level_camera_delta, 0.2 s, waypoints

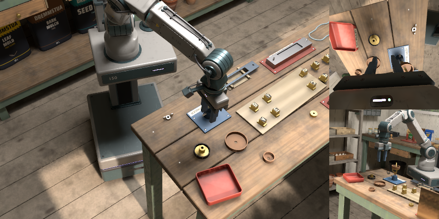R 146 925 720, -1 100 0, -48 0 88, 40. Camera 1890, 0 78 62, 100 0 0

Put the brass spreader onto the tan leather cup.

R489574449499500500500
